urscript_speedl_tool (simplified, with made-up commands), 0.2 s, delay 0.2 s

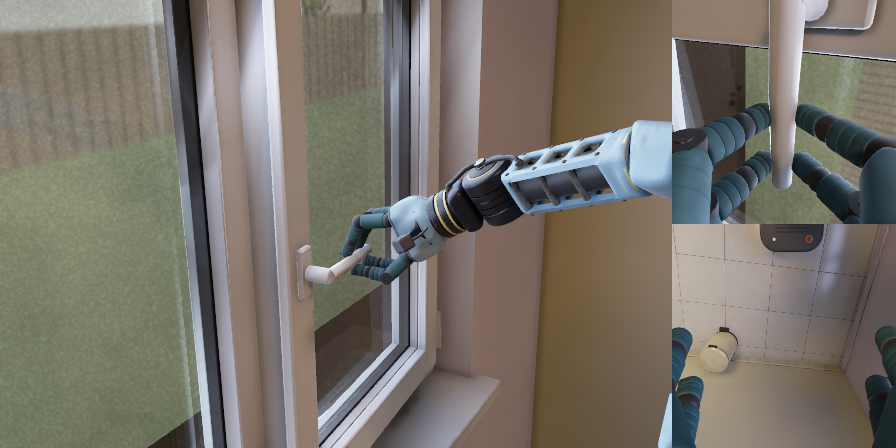R 643 208 544, 0 100 0, -91 0 42, 112, tips 19 -66 131, 19 66 131, -19 66 131, -19 -66 131. L 23 333 928, -77 50 40, -46 -86 21, 10, tips 19 13 129, 19 -13 131, -19 -14 131, -19 12 131. Camera 1804, -1 30 96, 100 3 0

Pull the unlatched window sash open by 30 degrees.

right: speedl(in_tool([0.000, -0.001, 0.000, 0.00, 0.00, 0.00]), a=5)
right: rq_move(0)
right: set_thumb([0.000, 0.000, 0.000])
right: set_index([0.000, 0.000, 0.000])
right: set_middle([0.000, 0.000, 0.000])
right: set_ring([0.000, 0.000, 0.000])
left: speedl(in_tool([-0.034, -0.104, -0.177, 0.10, 0.38, -0.24]), a=5)
left: rq_move(255)
left: set_thumb([-0.006, -0.006, -0.010])
left: set_index([0.000, 0.000, 0.000])
left: set_middle([0.000, -0.005, 0.005])
left: set_ring([0.000, 0.000, 0.000])
